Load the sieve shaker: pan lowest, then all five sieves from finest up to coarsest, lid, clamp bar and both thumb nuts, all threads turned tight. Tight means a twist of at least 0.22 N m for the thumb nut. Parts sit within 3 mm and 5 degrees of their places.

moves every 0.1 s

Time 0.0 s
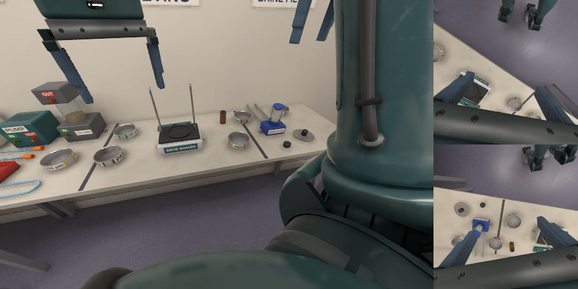C540 R555509358500600499418500442110e520472293 L458524316500600501418500442110e429484248 E465540

hold
R500498500 L500498500
R500492500e500492500 L500492500e500492500
R500484500e500483500 L500484500e500483500
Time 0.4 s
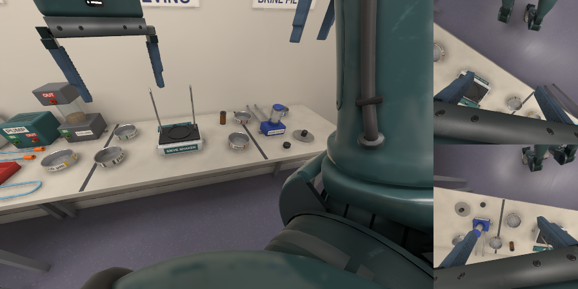C540 R555509358500600499418500442110e520473293 L458524316500600501418500442110e429485248 E465540

R500478500e500479500 L500478500e500479500
R500474500e501479501 L500474500e502479500
R500477500e501480500 L500477500e501479500
R500480500e500480500 L501479500e500480500
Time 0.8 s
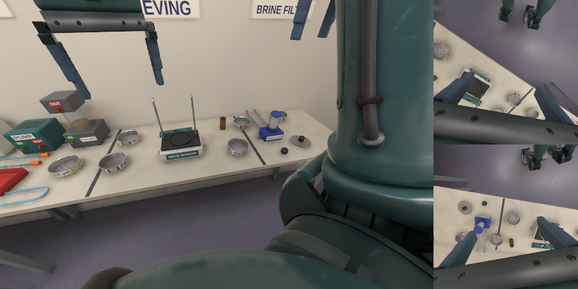C540 R555508358500600499418500442110e520473293 L458522316500600501418500442110e430484248 E465540

R500481500e500480500 L500481500e499480500
R500480500e500480500 L500481500e500480500
R500480500e500480500 L500481500e500480500
R500480500e500480500 L500480500e500480500
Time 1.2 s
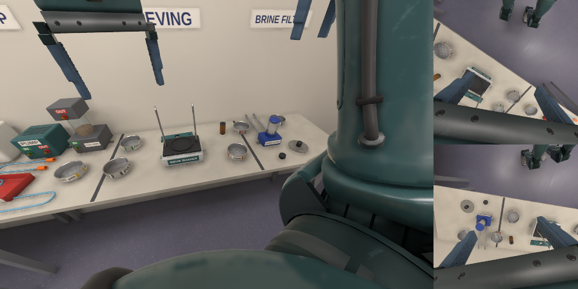C540 R555508358500600499418500442110e520473293 L459523316500600501418500442110e430485248 E465540

R500483500e499480500 L500483500e499480500
R500489500e498483499 L500489500e497483500
hold
hold
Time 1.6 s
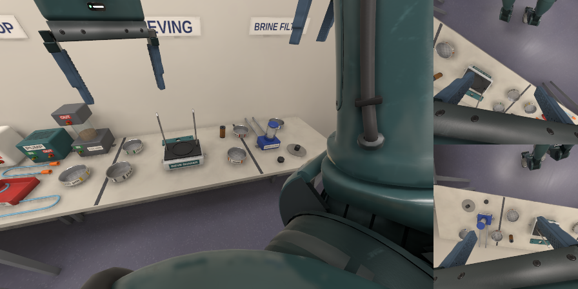C540 R555510358500600499418500442110e520472293 L459525316500600501418500442110e429484248 E465540

hold
hold
hold
B501499500
B506496498
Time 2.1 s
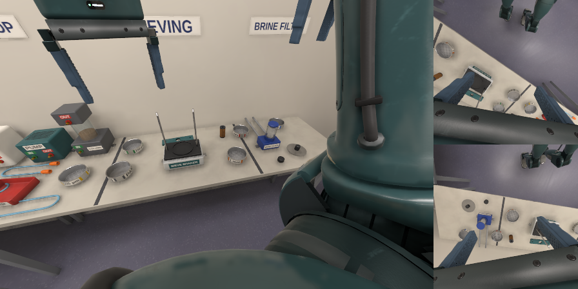C540 R555509358500600499418500442110e520472293 L459524316500600501418500442110e429484248 E465540

B514491494
B523485491
B530479489
B536474486
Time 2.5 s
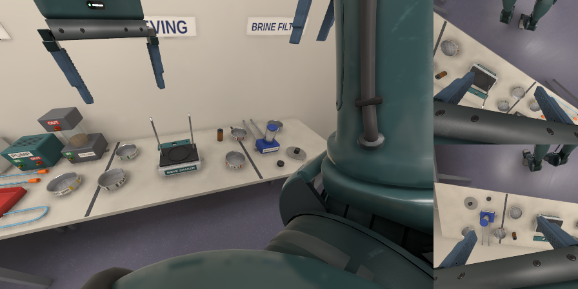C540 R555509358500600500418500442110e520472293 L459524316500600501418501442110e429484248 E465540

B542471484
B546468482
B549465481
B551464480
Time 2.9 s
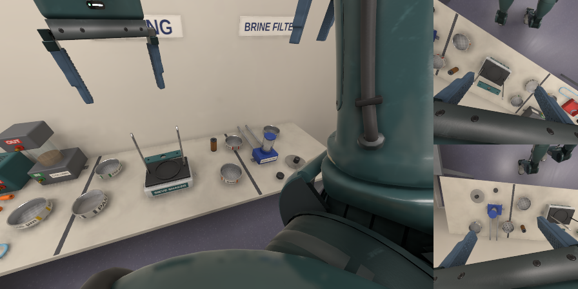C540 R555509358500600499418500442110e520472293 L459524316500600501418501442110e429484248 E465540

B551464480
B550465481
B548466481
B545468482
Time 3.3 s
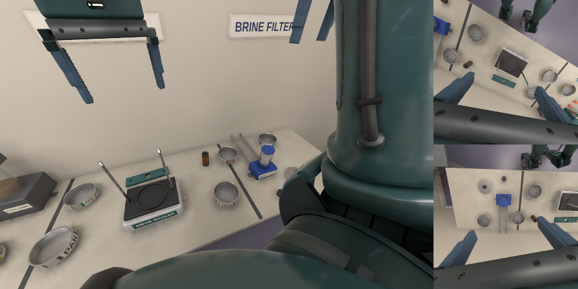C540 R555509358500600499418500442110e520472293 L459524316500600501418500442110e429484248 E465540

B540472484
B535476487
B528481489
B521486492
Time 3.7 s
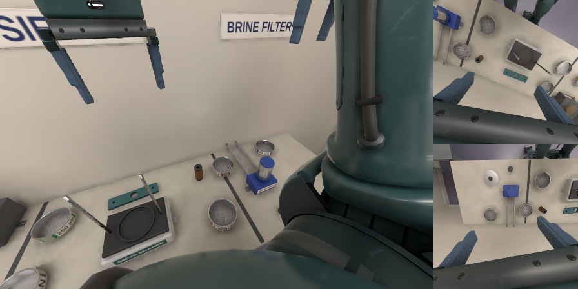C540 R555509358500600499418500442110e520472293 L459524316500600501418500442110e429484248 E465540

B513491495
hold
hold
hold
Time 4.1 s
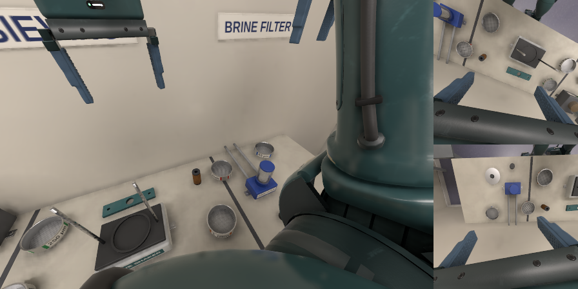C540 R555509358500600499418500442110e520472293 L459524316500600501418500442110e429484248 E465540

hold
hold
E502501
E519507
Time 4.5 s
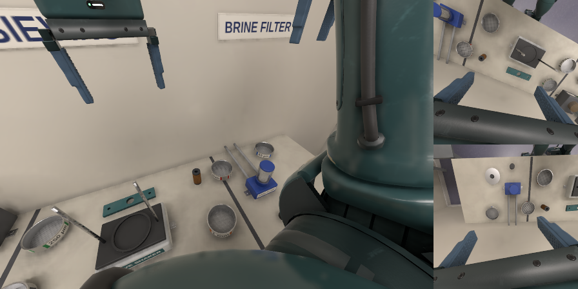C540 R555509357500600499418500443110e520472293 L459524316500600501418500442110e429484248 E465540

E548517
E577527
E593533
E588531
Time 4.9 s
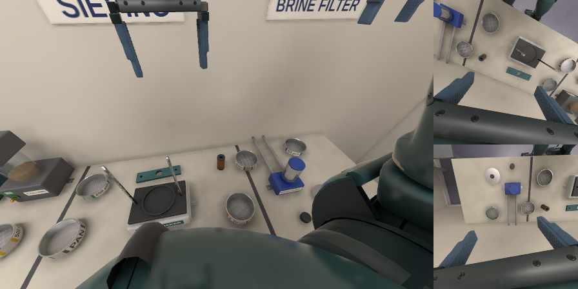C546 R588507339500600499406500467110e537470286 L484522325500600501406500466110e437482267 E480546

E563522
hold
hold
hold
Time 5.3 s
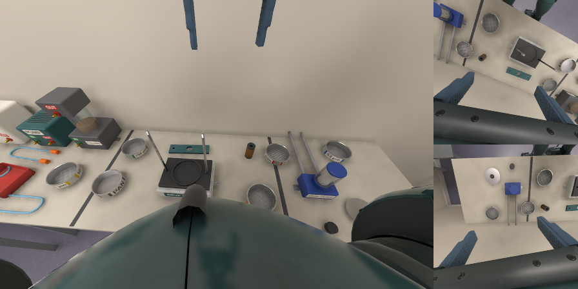C550 R609506318500600499401500488110e548468278 L504521327500600501401500487110e447480281 E493550

hold
hold
hold
L492507497500498500500
L483515494500495500500
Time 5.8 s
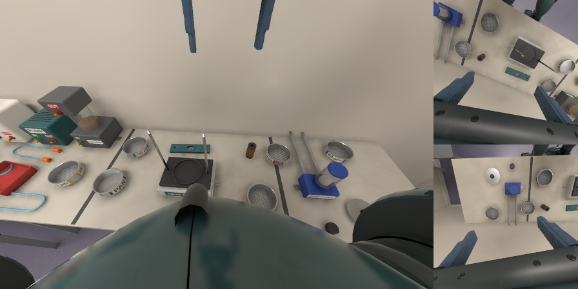C550 R610506318500600499401500488110e548468278 L502523326500600501401500485110e445480281 E493550

L472524491500491500500
L465531488500489500460
L462534486499488500460e460497489
L461534485499488500460e463498487
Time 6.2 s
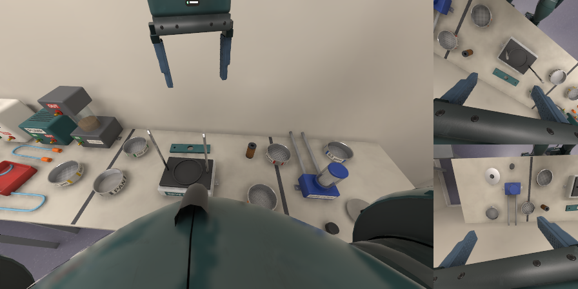C550 R609506318500600499401500488110e548468278 L487537320500600501405500469094e429478277 E493550

L461534485499488500460e464501488
L461534485499488500460
L461534486500488501460
L461534486500488501465
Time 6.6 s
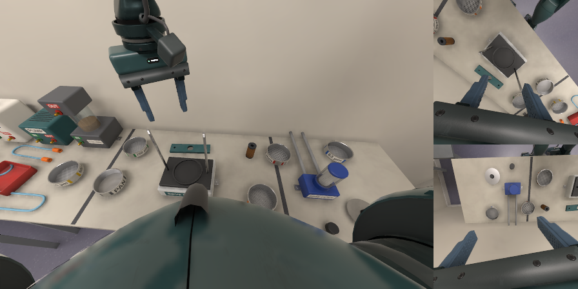C550 R610506318500600499401500488110e548468278 L472550315500600500411500454062e413480272 E493550

L461534486499488500500
L461534486499488500500e465517491
L461535487500488501500e460529495
L460535489500488501500e456539495
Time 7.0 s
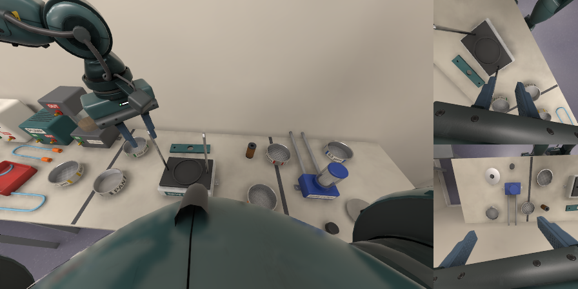C550 R609506318500600499401500488110e548468278 L453568308500600500423500436036e396488268 E493550

L460535491499488500500e457544492
L461535492500487500500e460547488
L460535493500487501500e464547484
L460535495500488501500e470544480
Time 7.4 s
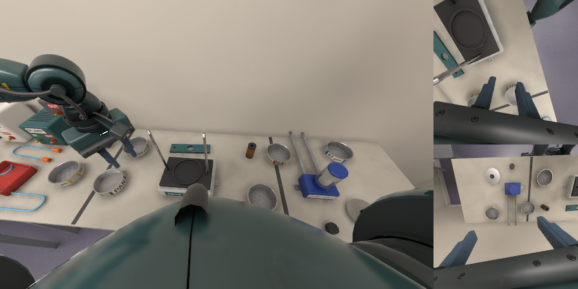C550 R610506318500600499401500488110e548468278 L435583305501600500437500422036e378509262 E493550

L460536497500488501500e476541478
L460536497500488501500e480537475
L460535497500487500500e484529473
L460535497500487500500e487526473
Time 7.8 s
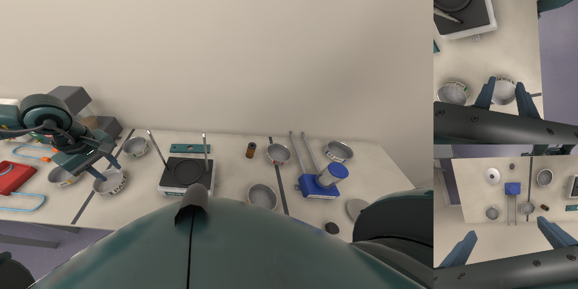C550 R609505318500600499401500488110e548468278 L417599304501600500454500411036e369525251 E493550

L461536496500488501500e490524476
L460536496500488501500e493519478
L460535497500487500500e495518482
L462534497500488500500
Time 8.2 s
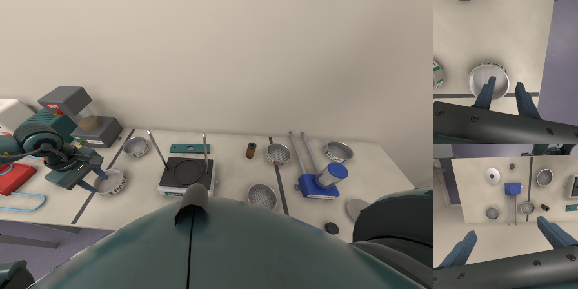C550 R609506318500600499401500488110e548468278 L399615302501600499472499404036e365535241 E493550

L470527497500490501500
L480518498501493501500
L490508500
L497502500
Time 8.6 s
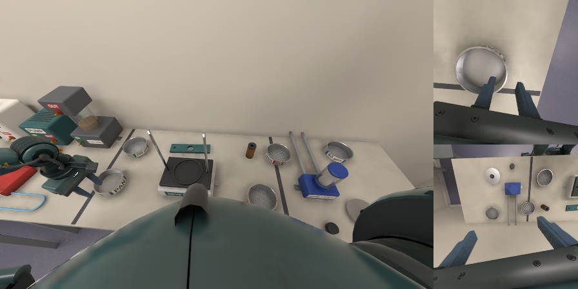C550 R610506318500600499401500488110e548468278 L391622302500600500480500402036e365537238 E493550

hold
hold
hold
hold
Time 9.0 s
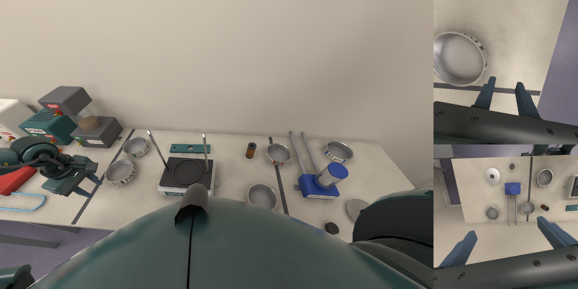C550 R610506318500600499401500488110e548468278 L391622302500600500480500402036e365537238 E493550

L502504506
L505509511
L506516513
L505521511500499500500
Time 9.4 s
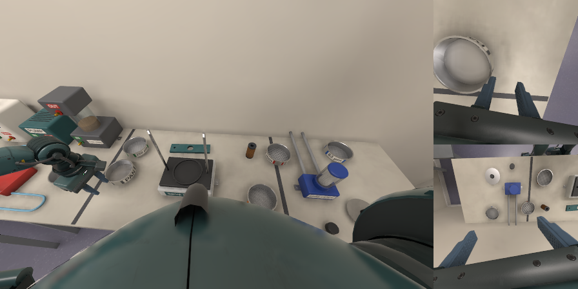C550 R609506318500600499401500488110e548468278 L393627306500600500480500402036e366538244 E493550

L502520506
L500517502
L499517499499500500464
L499517498
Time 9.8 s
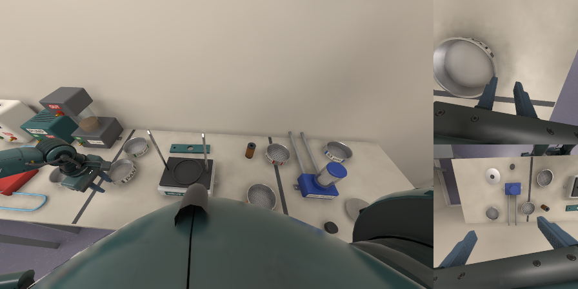C550 R610506318500600500401500488110e547468279 L393629309500600503480503402025e366539248 E493550

L499517497
hold
hold
hold
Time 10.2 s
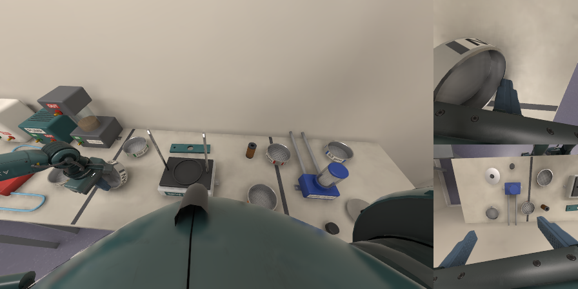C550 R609506318500600499401500488110e548468278 L393633307500600500480500402000e367539249 E493550

hold
hold
hold
hold
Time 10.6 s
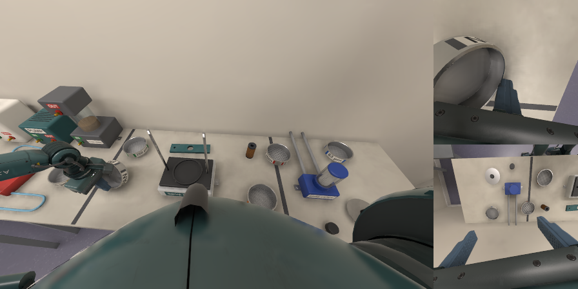C550 R610506318500600499401500488110e548468278 L394633307500600500480500402000e367539249 E493550

hold
hold
hold
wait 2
L499501499500500500536
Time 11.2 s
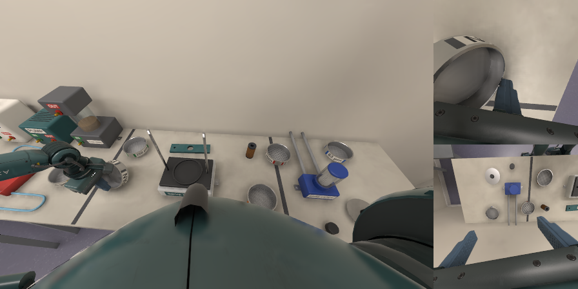C550 R610506318500600499401500488110e548468278 L393633307500600500480500402000e367539249 E493550

hold
hold
hold
hold
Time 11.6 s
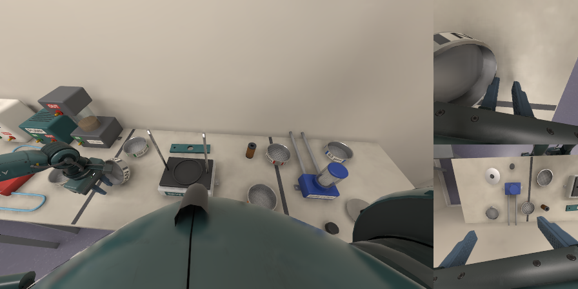C550 R609506318500600499401500488110e548468278 L393633307500600500480500402028e367539249 E493550

hold
hold
hold
L501497500
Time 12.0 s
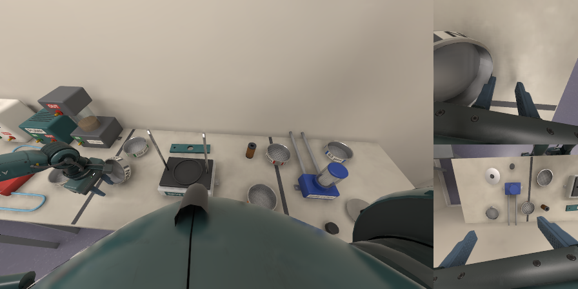C550 R609506318500600499401500488110e548468278 L393633307500600500480500402036e367539249 E493550

L501491500
L499484497
L496478491
L494478488
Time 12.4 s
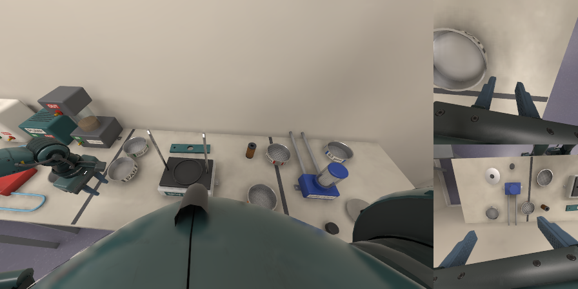C550 R609506318500600499401500488110e548468278 L392625304500600500480500402036e366538244 E493550

L495485488
L496493491
hold
hold
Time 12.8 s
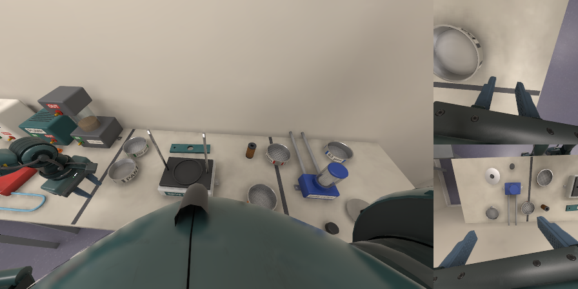C550 R609506318500600499401500488110e548468278 L391622301500600500480500402036e365538238 E493550

hold
hold
L504499506500501500500
L508499513
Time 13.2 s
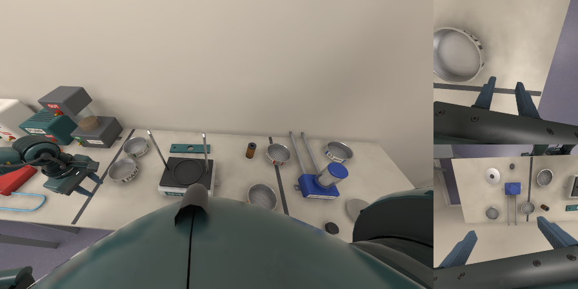C550 R610506318500600499401500488110e548468278 L392622303500600500480500402036e365538239 E493550

Re501500500 L513501522e506495529
L516502528
L513504525
L509508516
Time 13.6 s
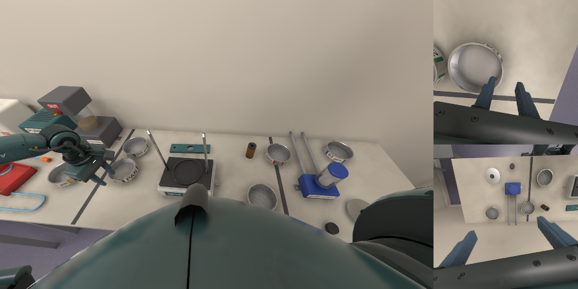C550 R609506318500600499401500488110e548468278 L398624314500600500480500402036e368536252 E493550

L504513507500500500500
L501518502
L500520500
L499519500
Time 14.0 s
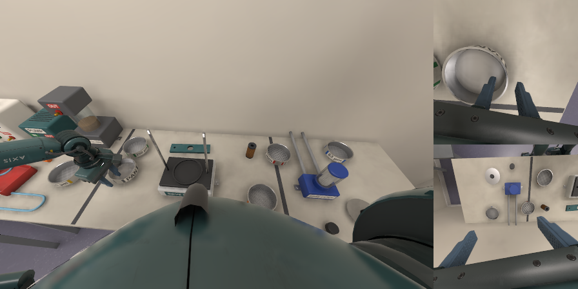C550 R609506318500600499401500488110e548468278 L399631315500600500480500402036e370538257 E493550

L500511499
hold
hold
L499500500500500500464
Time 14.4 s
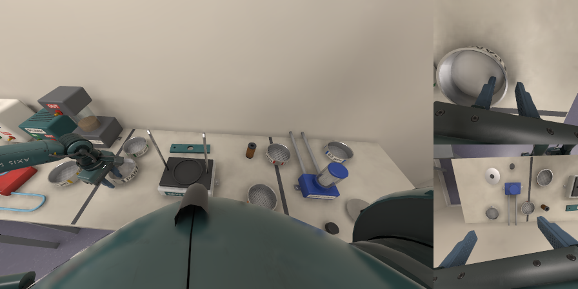C550 R609506318500600499401500488110e548468278 L399633315500600500479500402036e370539258 E493550

hold
hold
hold
hold
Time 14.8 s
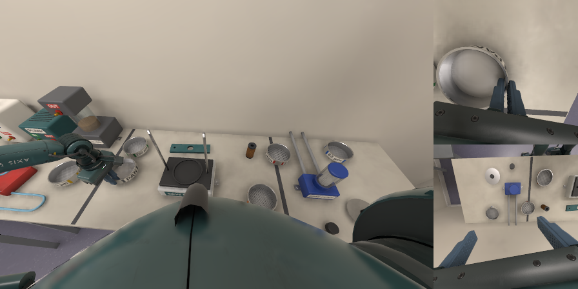C550 R609506318500600499401500488110e548468278 L398633315500600500479500402005e370539257 E493550

hold
hold
hold
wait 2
L502492499
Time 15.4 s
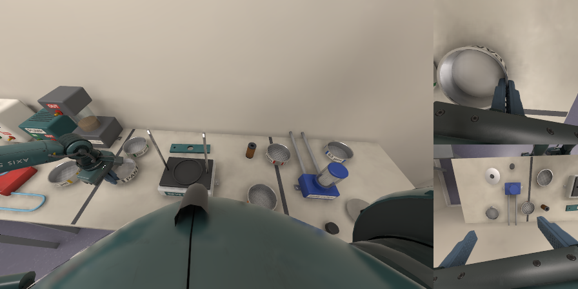C550 R609506318500600499401500488110e548468278 L398633315500600500479500402004e370539257 E493550

L505482496
L516474489
L527470481500501500500
L533471477500502500500e497489490
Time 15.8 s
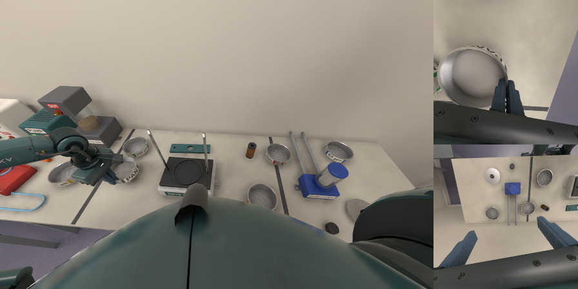C550 R609506318500600499401500488110e548468278 L405623310500600500479500402004e368537253 E493550

L536474475500502500500
L537477474
L538479475500501500500
L540482476500502500500
